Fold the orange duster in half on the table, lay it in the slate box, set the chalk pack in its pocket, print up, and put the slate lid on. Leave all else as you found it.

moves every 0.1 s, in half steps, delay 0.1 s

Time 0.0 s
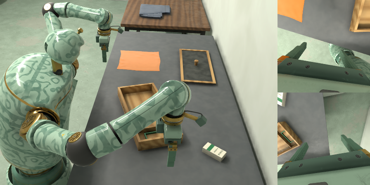C535 R528671413500600500500500400110e466645390 L462687604500600501499501400110e391632622

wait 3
Re500498500 Le502496506
Re499496498 Le504492509
R498500501e497494499 Le503490512
Re496494498 L498502501e504490514
R500502500e496492498 Le504488514
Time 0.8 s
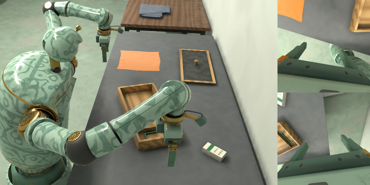C535 R528671414500600500500500400110e466644390 L462687604500600501499501400110e392630624

Re496490498 Le506486516
Re494488499 Le507484517
Re494486499 Le508484519
Re494486499 Le508484519
Re493484500 Le509484521
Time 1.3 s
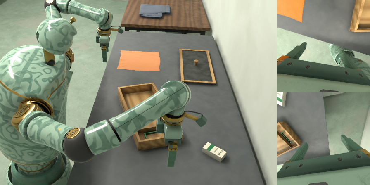C535 R528671414500600500500500400110e465641390 L462687604500600501499501400110e394626628

Re493482500 Le511484519
R497500499e493482500 Le511484519
Re491482501 Le511484519
Re491480501 Le511486519
Re492478503 Le509486518
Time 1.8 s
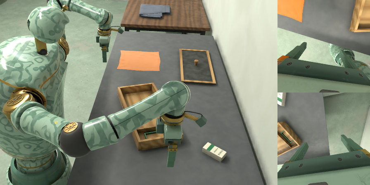C535 R528671413500600500500500400110e463636390 L462687604500600501499501400110e396622633

Re492478503 L498500501e510488515
Re493478504 Le510490515
Re493478504 Le510492515
Re493478504 Le509492513
Re493478504 Le508494512
